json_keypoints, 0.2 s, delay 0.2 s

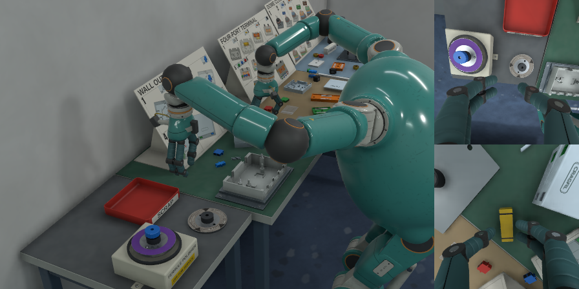R 456 -172 40, 0 -1 -100, 70 71 0, 33, tips 0 -27 145, 12 23 146, -12 23 146. L 427 477 222, 0 0 -100, 0 -100 0, 34, tips 0 28 145, 12 -24 146, -12 -24 146. Base. Camera -175 1494 955, 39 -78 -50, -91 -42 -5
{"right": {"points": [455.4, -171.1, 160.0, 437.1, -190.8, 40.1, 474.4, -153.0, 39.9], "thumb": [0.0, -27.3, 144.9], "index": [11.5, 23.0, 145.9], "middle": [-11.5, 23.0, 145.9]}, "left": {"points": [426.5, 477.2, 342.5, 426.5, 450.1, 222.5, 426.5, 504.3, 222.5], "thumb": [0.0, 27.8, 145.3], "index": [11.5, -23.6, 146.3], "middle": [-11.5, -23.6, 146.3]}, "base": [0.0, 0.0, 0.000]}

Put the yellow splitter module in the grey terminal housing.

{"right": {"points": [455.8, -171.0, 150.3, 437.1, -191.0, 30.3, 475.2, -152.5, 30.2], "thumb": [0.0, -26.0, 145.6], "index": [11.5, 25.3, 146.7], "middle": [-11.5, 25.3, 146.7]}, "left": {"points": [426.6, 477.2, 342.2, 426.5, 449.1, 222.2, 426.5, 505.2, 222.2], "thumb": [0.0, 27.4, 146.0], "index": [11.5, -25.9, 146.9], "middle": [-11.5, -25.9, 146.9]}, "base": [0.0, -0.1, 0.000]}
